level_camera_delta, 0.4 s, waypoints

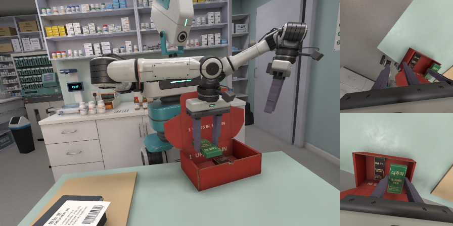R 99 269 577, -5 99 13, -95 -1 -30, 54. L 350 181 662, -23 97 4, -60 -11 -79, 46. Base. Camera 1242, -2 24 97, 100 9 0

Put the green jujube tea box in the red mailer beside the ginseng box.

R506502504500500499497 L500500500500500500500 B500500500
